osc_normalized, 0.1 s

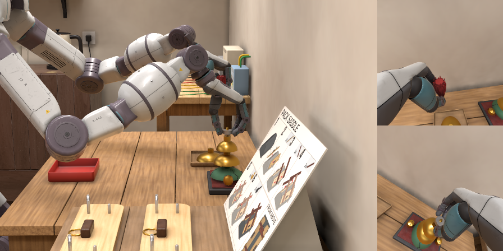R 827 -192 184, -1 2 -100, 100 -9 -1, 27, tips 21 34 153, 34 81 155, 9 82 154. L 856 112 254, 4 -40 -91, -100 -9 -1, 0, tips 22 -45 153, 24 -74 154, 9 -56 78. Base. Camera 492 -1942 590, 12 97 -22, 99 -12 0

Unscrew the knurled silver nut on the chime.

[0.003, 0.001, -0.002, 0.004, 0.008, -0.342, 0.68, 0.000, 0.011, 0.000, 0.000, 0.000, 0.000, 0.000, -0.006, 0.000, 0.000, 0.000, 0.000, 0.000, 0.000, 0.000, 1.00, 0.000, 0.000, 0.000, 0.000, 0.000, 0.000, 0.000, 0.000, 0.000, 0.000, 0.000, 0.000]
